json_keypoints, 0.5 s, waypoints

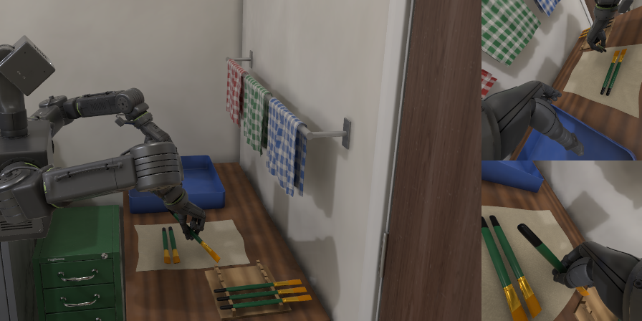R 472 -27 63, -5 -4 -100, 94 33 -6, 0, tips 13 36 104, 20 41 105, 6 42 105, -9 34 53, -18 33 48. L 430 271 182, 0 0 -100, -82 57 0, 81, tips 13 10 103, 18 -89 104, 3 -90 105, -11 -90 102, -24 -88 86. Base. Camera 205 -1436 781, 26 91 -33, 96 -27 2
{"right": {"points": [478.6, -21.8, 182.5, 462.6, -29.9, 63.4, 481.5, -23.3, 62.1], "thumb": [12.6, 35.5, 104.4], "index": [20.1, 41.3, 105.1], "middle": [5.7, 42.0, 105.2], "ring": [-8.7, 34.2, 53.1], "little": [-17.9, 33.2, 48.2]}, "left": {"points": [430.4, 270.8, 301.9, 388.7, 299.6, 182.0, 471.2, 242.0, 181.7], "thumb": [12.6, 10.3, 103.3], "index": [17.7, -89.0, 104.3], "middle": [3.4, -89.5, 105.3], "ring": [-10.6, -90.1, 102.1], "little": [-23.7, -87.9, 85.8]}, "base": [0.0, 0.0, 0.000]}

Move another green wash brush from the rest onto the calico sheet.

{"right": {"points": [440.1, 26.3, 173.8, 429.2, 26.0, 53.8, 449.2, 26.3, 53.7], "thumb": [13.3, 43.0, 102.0], "index": [18.9, 37.5, 103.7], "middle": [5.3, 38.5, 103.4], "ring": [-8.6, 34.2, 49.9], "little": [-17.5, 33.2, 45.2]}}
